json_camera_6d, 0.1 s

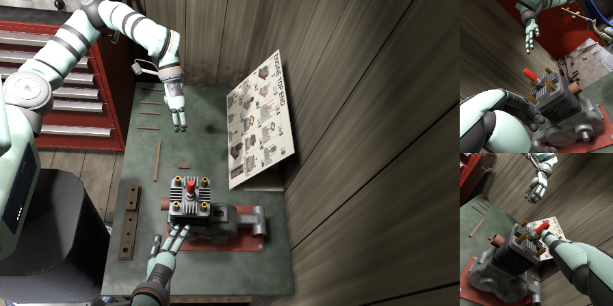R -132 238 678, -5 34 94, 37 -87 33, 25, tips 47 87 63, 23 120 82, 3 128 86. L -142 -80 868, -5 67 74, -41 -69 60, 31, tips 13 -18 105, 20 -61 105, 5 -61 105. Base. Camera 1797, 13 -51 -85
{"right": {"position": [-0.132, 0.238, 0.678], "rotation": [-0.929, -0.361, 0.077, 0.366, -0.869, 0.333], "gripper": 0.025, "thumb": [0.047, 0.087, 0.063], "index": [0.023, 0.120, 0.082], "middle": [0.003, 0.128, 0.086]}, "left": {"position": [-0.142, -0.080, 0.868], "rotation": [-0.910, 0.278, -0.307, -0.412, -0.688, 0.598], "gripper": 0.031, "thumb": [0.013, -0.018, 0.105], "index": [0.020, -0.061, 0.105], "middle": [0.005, -0.061, 0.105]}, "base": [0.000, 0.000, 0.000]}

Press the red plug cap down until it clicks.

{"done": true}
